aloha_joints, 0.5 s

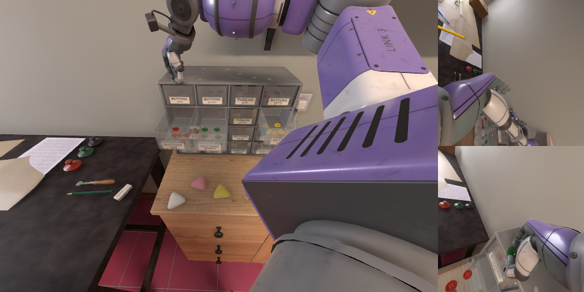R joints -30 125 56 92 -93 64 -135, 561 -316 330, 3 0 -100, 99 -16 3, 11, tips 18 28 106, 18 64 107, 6 44 73, -10 41 64. L joints 109 51 -20 140 -99 84 -18, 316 72 598, 30 -95 10, -91 -25 34, 96, tips 15 12 123, 21 -106 124, 4 -106 125, -13 -107 122. Torso joints 502. Camera 103 -59 498, 52 -53 -67, -71 -71 0
[1.895, 0.889, -0.352, 2.436, -1.732, 1.462, -0.320, 1.00, 0.015, 0.012, 0.123, 0.021, -0.106, 0.124, 0.004, -0.106, 0.125, -0.013, -0.107, 0.122, -0.522, 2.179, 0.970, 1.612, -1.621, 1.112, -2.350, 0.11, 0.018, 0.028, 0.106, 0.018, 0.064, 0.107, 0.006, 0.044, 0.073, -0.010, 0.041, 0.064, 0.502]

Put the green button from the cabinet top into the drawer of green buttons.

[1.896, 0.889, -0.352, 2.436, -1.732, 1.462, -0.320, 1.00, 0.015, 0.012, 0.123, 0.021, -0.106, 0.124, 0.004, -0.106, 0.125, -0.013, -0.107, 0.122, -0.502, 2.192, 0.977, 1.586, -1.592, 1.134, -2.375, 0.00, 0.018, 0.031, 0.105, 0.018, 0.060, 0.107, 0.006, 0.044, 0.067, -0.010, 0.042, 0.058, 0.502]
